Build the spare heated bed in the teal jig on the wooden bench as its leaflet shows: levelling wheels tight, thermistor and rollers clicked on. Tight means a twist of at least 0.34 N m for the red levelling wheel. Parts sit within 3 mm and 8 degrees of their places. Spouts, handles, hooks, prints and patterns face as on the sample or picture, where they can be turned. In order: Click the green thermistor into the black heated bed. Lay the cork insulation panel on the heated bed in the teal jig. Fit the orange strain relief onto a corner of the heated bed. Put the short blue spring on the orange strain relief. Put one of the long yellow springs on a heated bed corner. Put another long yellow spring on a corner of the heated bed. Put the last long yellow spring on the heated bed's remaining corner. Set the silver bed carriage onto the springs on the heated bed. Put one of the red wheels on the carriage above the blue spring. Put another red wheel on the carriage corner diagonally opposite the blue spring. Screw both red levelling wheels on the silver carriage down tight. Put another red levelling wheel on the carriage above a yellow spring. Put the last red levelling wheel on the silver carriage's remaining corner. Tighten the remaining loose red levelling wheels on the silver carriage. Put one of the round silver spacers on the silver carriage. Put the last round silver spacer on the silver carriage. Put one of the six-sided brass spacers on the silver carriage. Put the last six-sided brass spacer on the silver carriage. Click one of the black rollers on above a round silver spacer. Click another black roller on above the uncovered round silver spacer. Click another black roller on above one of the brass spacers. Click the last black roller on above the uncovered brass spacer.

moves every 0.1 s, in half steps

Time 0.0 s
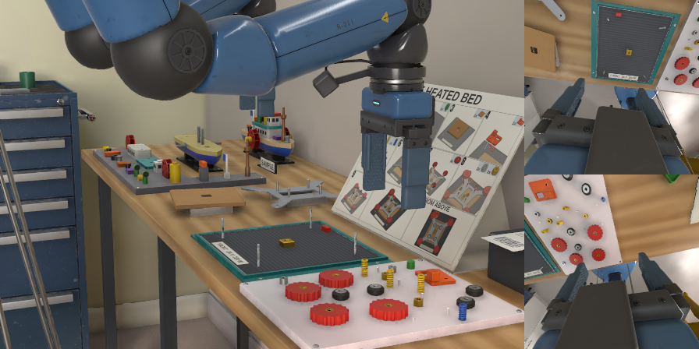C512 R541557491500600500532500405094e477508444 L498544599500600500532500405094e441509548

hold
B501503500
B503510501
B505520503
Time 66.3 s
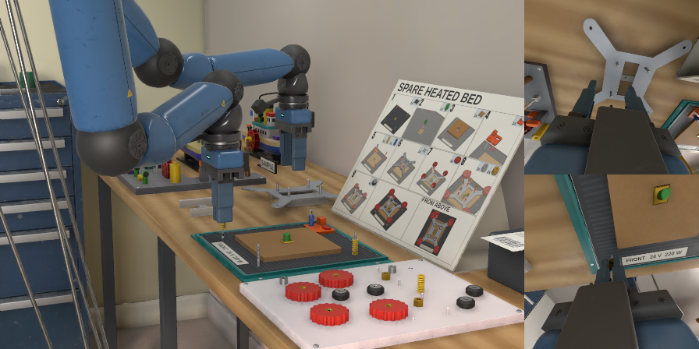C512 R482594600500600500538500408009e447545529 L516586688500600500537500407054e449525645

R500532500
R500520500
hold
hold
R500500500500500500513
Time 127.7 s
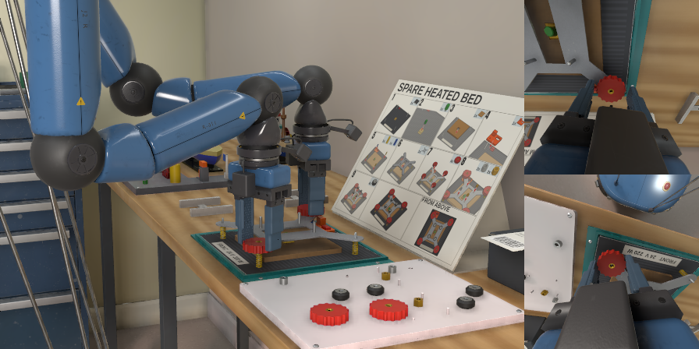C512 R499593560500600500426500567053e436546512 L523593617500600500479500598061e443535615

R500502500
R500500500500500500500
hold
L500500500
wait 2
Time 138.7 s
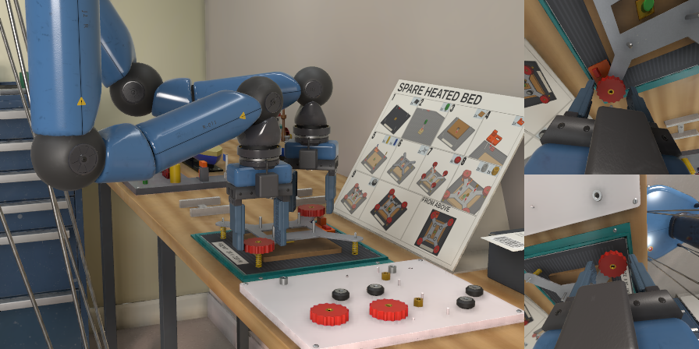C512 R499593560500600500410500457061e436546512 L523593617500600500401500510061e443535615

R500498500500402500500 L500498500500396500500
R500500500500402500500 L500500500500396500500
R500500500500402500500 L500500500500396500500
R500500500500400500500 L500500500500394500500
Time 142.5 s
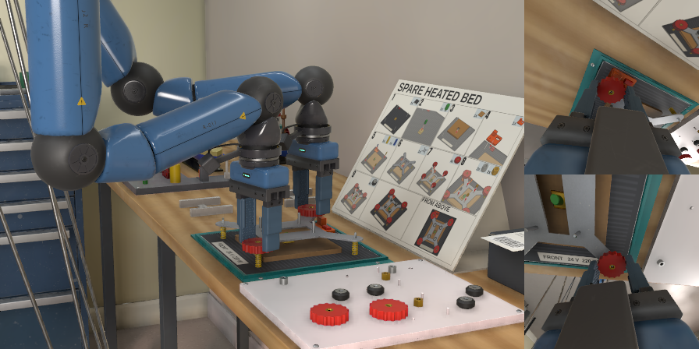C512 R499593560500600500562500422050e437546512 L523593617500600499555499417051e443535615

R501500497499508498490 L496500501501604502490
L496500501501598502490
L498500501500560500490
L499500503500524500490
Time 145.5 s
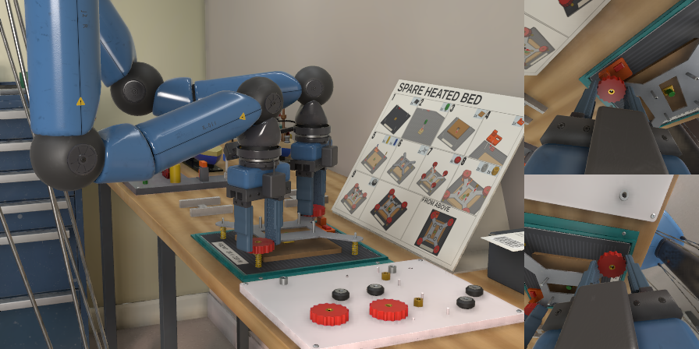C512 R499593559500600500424500435050e436546512 L523593617500600500456499410050e443535615

R501500502499556498500 L501500502502556499500
R501500502500562500500 L501500502500564500500
R503500501500558500500 L500500500500560500500
R503500501500536500490 L500500500500538500500
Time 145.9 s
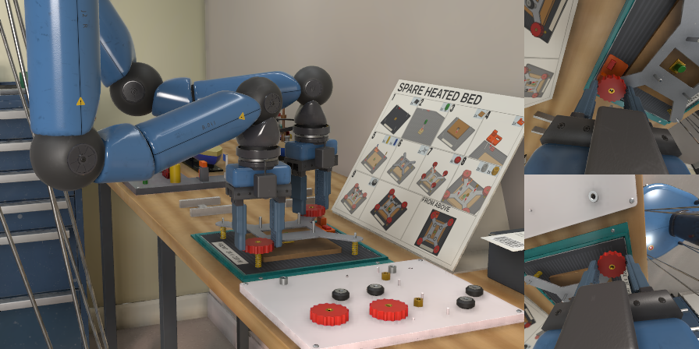C512 R499593559500600500404500472050e436546512 L523593617500600500423500436049e443535615

R503500501500516500490
R503500501500506500490
hold
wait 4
R503500501502540499500
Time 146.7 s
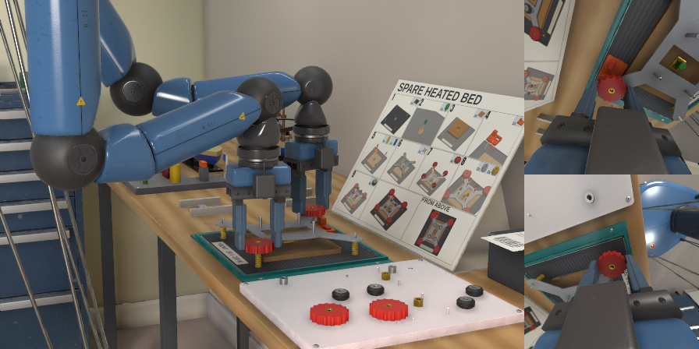C512 R499593559500600499403499474049e436546512 L523593617500600500422500437049e443535615

R503500501500576500500
R503500501500588500490
R504498500499588498490
R504498499499588498490
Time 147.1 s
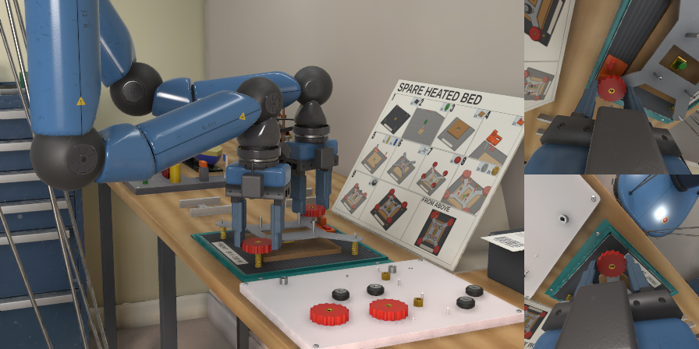C512 R499593560499600500405500532051e436546512 L523593617500600500422500437049e443535615

R504500500500584500500
R504500500500554500500
R502500499500520500490
R501500497500506500490
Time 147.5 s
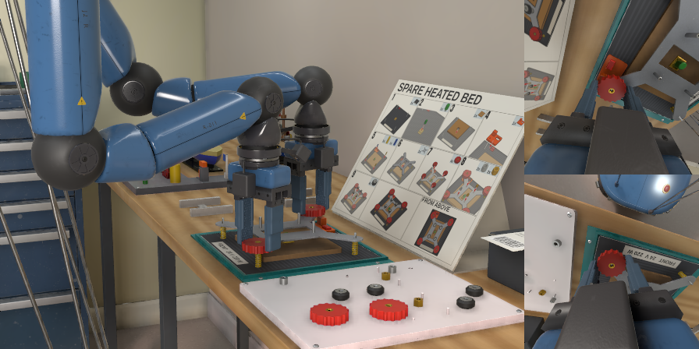C512 R499593560499600500425500566049e437546512 L523593617500600500422500438049e443535615

R501500497500504500490
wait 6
R501500497500504500512
hold
hold
hold
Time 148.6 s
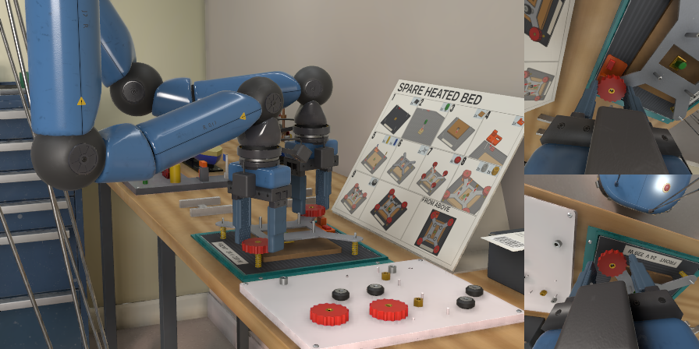C512 R499593560499600500425500566061e437546512 L523593617500600500422500438049e443535615

hold
hold
R500500500500476500500
R500500500500434500500
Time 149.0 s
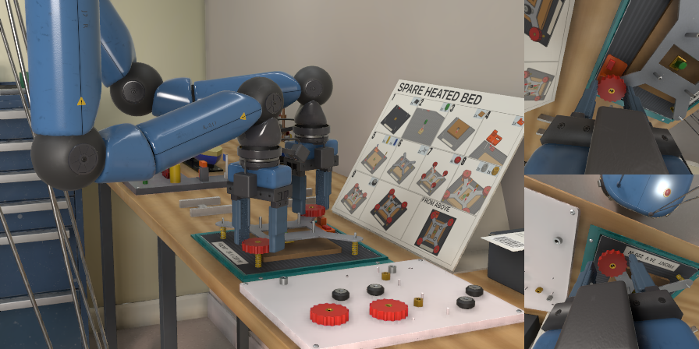C512 R499593559499600500417500555061e437546512 L523593617500600500422500438049e443535615

R500498500500406500500
R500498500500398500500
R500500500500398500500
R500500500500398500500
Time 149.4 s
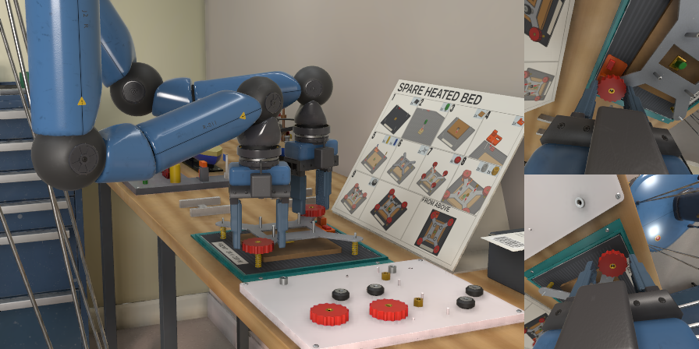C512 R499593560500600499402500481061e437546512 L523593617500600500422500438049e443535615

R500500500500398500500
R502500499500398500500
R501500497500398500500
R500498500500398500500
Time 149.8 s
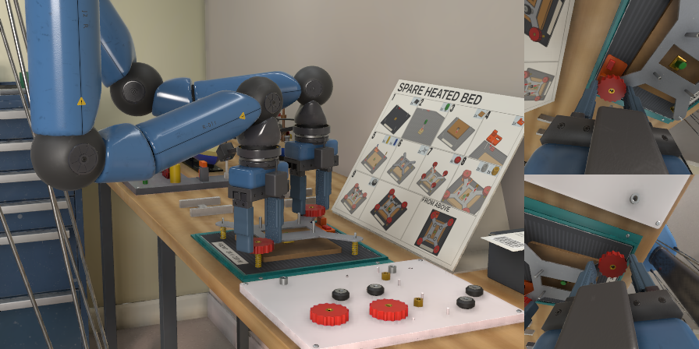C512 R499593559500600499444500417061e436546512 L523593617500600500422500438049e443535615

R500498500500396500500
R500500500500396500500
R500500500501398502500
R500500500500398500500
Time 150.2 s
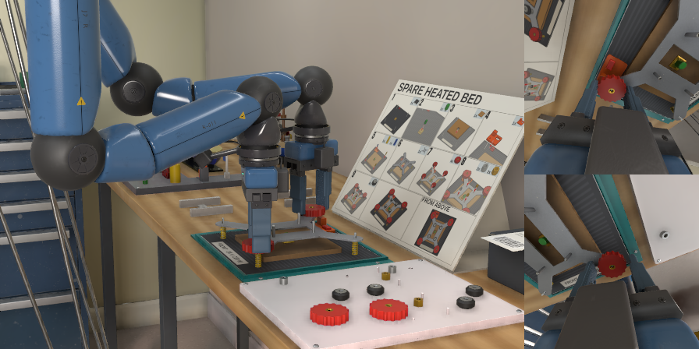C512 R499593560500600500520500402061e436546512 L523593617500600500422500438049e443535615

R500500500500398500500
R499500498500398500500
R500500500500398500500
R500500500500398500500
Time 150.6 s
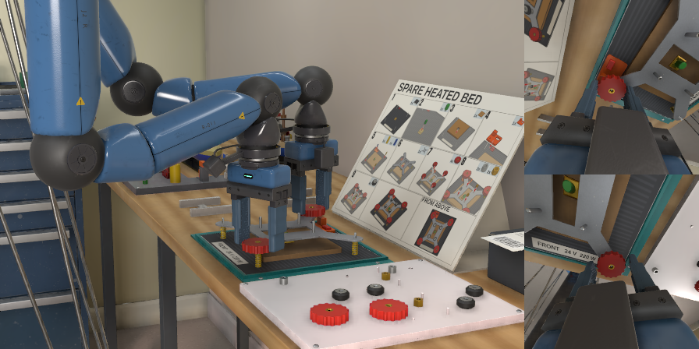C512 R499593560500600500584500445061e436546512 L523593617500600500422500438049e443535615

R500498500500396500500
R500498500500398500500
R500500500500422500500
R500500500500462500500
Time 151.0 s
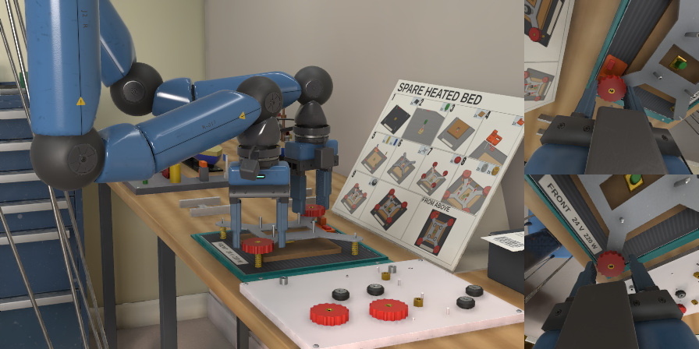C512 R499593560500600500600500506061e436546512 L523593617500600500422500438049e443535615

hold
hold
R501500497500502500460
R501500497500500500460
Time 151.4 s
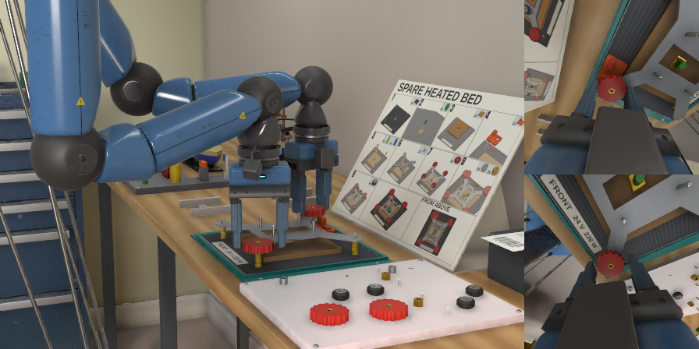C512 R499593559500600500600500508061e436546512 L523593617500600500422500438049e443535615

R500500500500500500460
hold
R503500501499500498460
R503500501499500498490
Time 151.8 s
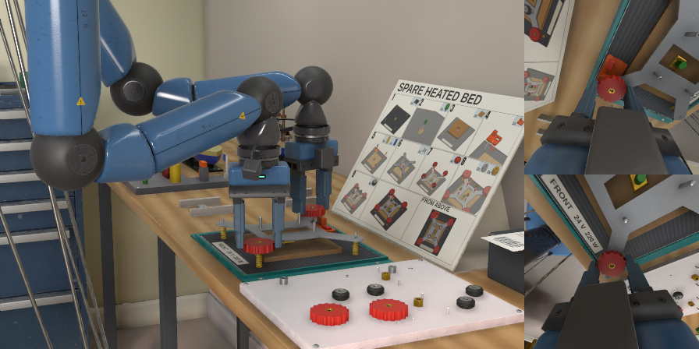C512 R499593559500600500600500508050e436546512 L523593617500600500422500438049e443535615

R503500501502500499490
R503500501502500499490
hold
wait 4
R501500502499538498500
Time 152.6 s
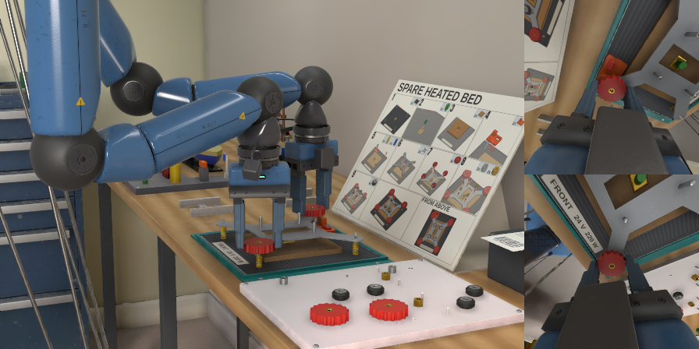C512 R499593559500600500600500508050e436546512 L523593617500600500422500438049e443535615

R501500502499574498500
R502500499500588500500
R504500499502590499500
R504500499500592500500
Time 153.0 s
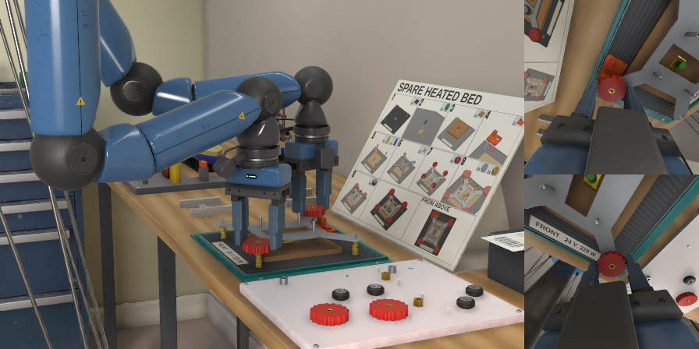C512 R499593560500600500587500451050e436546512 L523593617500600500421500438049e443535615

R502502499500586500500
R502502499500554500500
R501500497500522500500
hold
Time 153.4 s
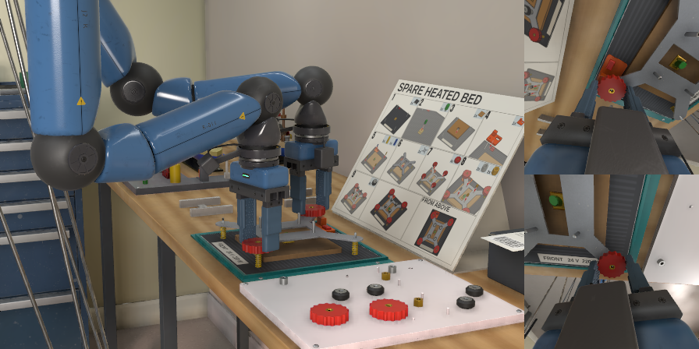C512 R499593560500600500562500421050e436546512 L523593617500600500421500438049e443535615

hold
R501500497500544500500
R501500497500586500500
R501500497500600500500
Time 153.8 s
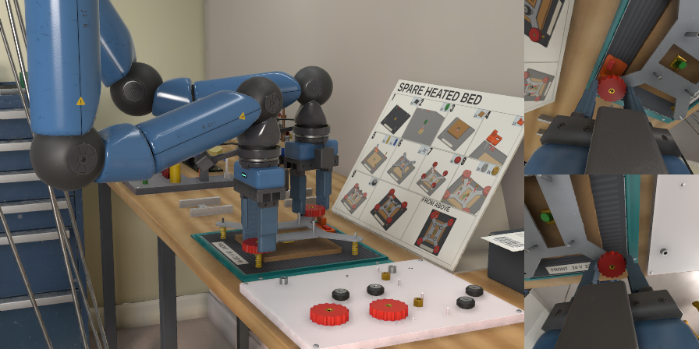C512 R499593560500600500534500406050e436546512 L523593617500600500421500438049e443535615

R502500499500600500500
R500500500500602500500
R500500500500600500500
R500500500500602500500
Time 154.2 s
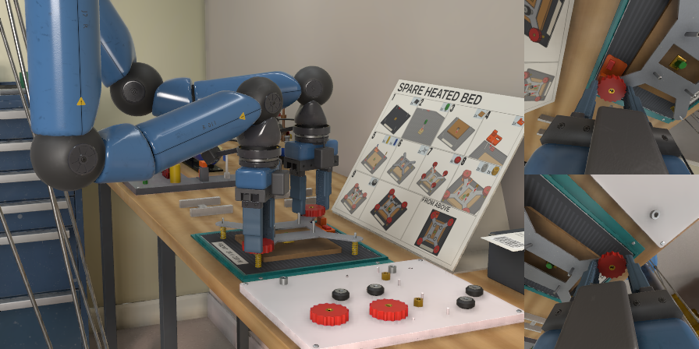C512 R499593559500600500462500408051e436546512 L523593617500600500421500438049e443535615

R498500501500596500500
R499500503500558500490
R501500502500522500490
R503500501500508500490
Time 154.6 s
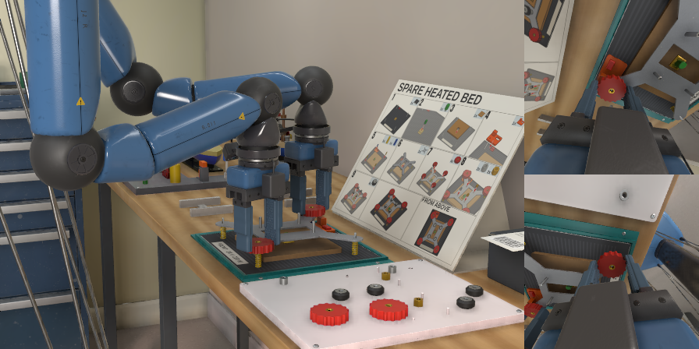C512 R499593559500600500426500433050e436546512 L523593617500600500421500438049e443535615

hold
hold
hold
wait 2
R501500502500542500500
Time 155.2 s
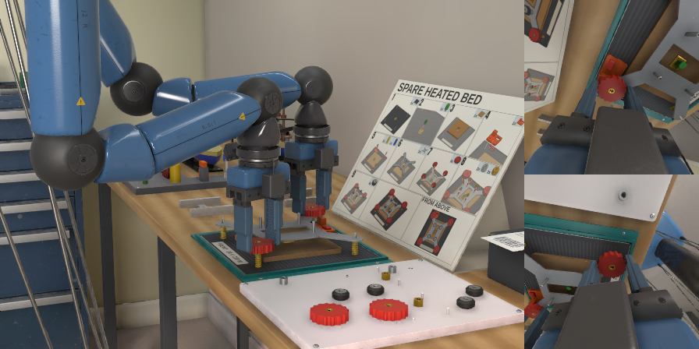C512 R499593559500600499422499437050e436546512 L523593617500600500421500438049e443535615

R501500502500582500500
R503500501502596499490
R503498501502596499490
R503498501500598500490
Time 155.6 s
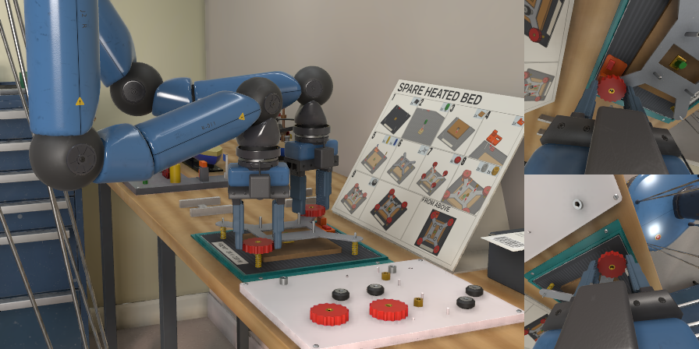C512 R499593559500600500400500502050e436546512 L523593617500600500421500438049e443535615

R503500503500600500490
R503500501500598500490
R502500499500592500490
R502500499500558500490
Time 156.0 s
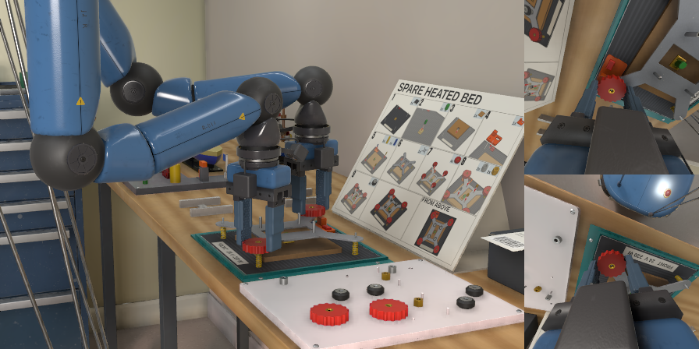C512 R499593560500600500423500563050e436546512 L523593617500600500421500438049e443535615

R502500499500520500490
R502500499500506500490
R502500499500504500490
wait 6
R502500499500504500512
hold
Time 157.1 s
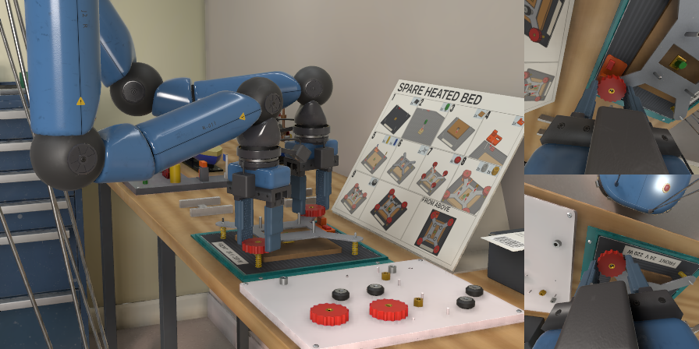C512 R499593560500600500425500566049e436546512 L523593617500600500421500438049e443535615

hold
hold
hold
hold
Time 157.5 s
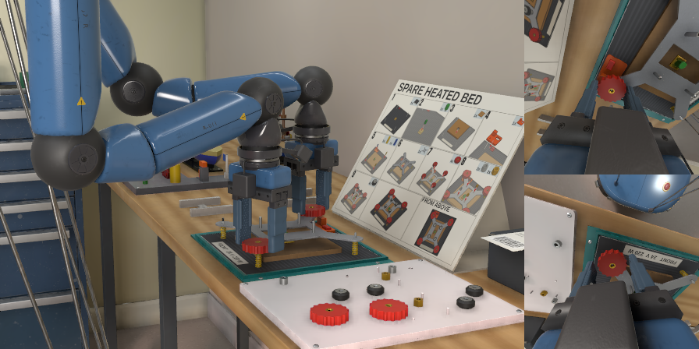C512 R499593560500600500426500567061e436546512 L523593617500600500421500438049e443535615

R499498498500478500500
R499498498500438500500
R500500500500410500500
R500500500500402500500
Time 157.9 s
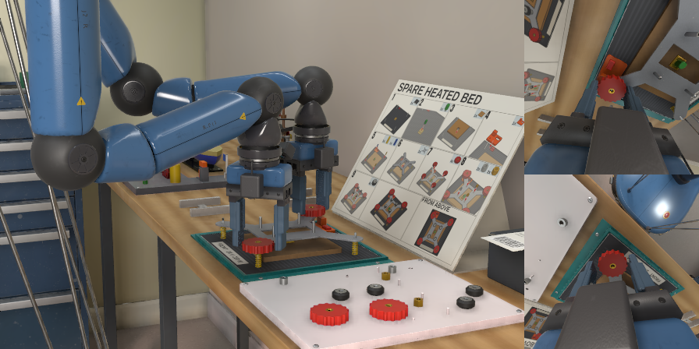C512 R499593560500600500403500522061e436546512 L523593617500600500421500438049e443535615

R500500500500402500500
R500500500500402500500
R500500500500400500500
R500498500500400500500
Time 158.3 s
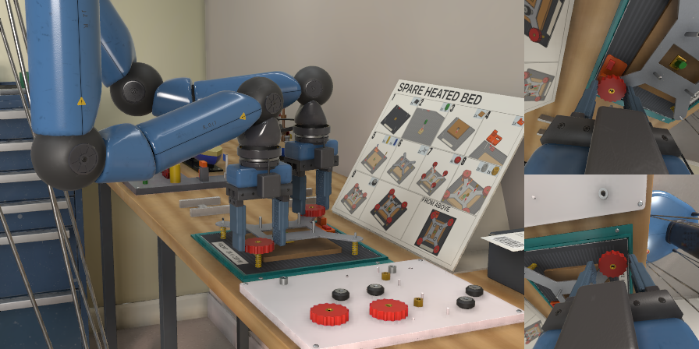C512 R499593560500600500414500449061e437546512 L523593617500600500421500438049e443535615

R500498500500402500500
R500500500500402500500
R500500500500402500500
R499500498500402500500
